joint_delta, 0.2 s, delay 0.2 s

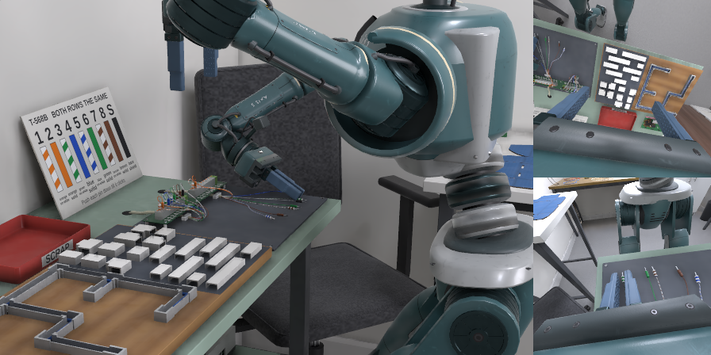R joints 76 37 -106 80 -52 106 -142, 320 -200 821, -87 9 -49, 2 99 14, 11. L joints 132 50 -98 113 -56 101 -116, 353 200 1126, 0 0 -100, 0 100 0, 110. Torso joints 349. Base. Camera -212 1418 1376, 33 -90 -29, -94 -35 1

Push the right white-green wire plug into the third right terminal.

R499499500498499500498489 B500500500
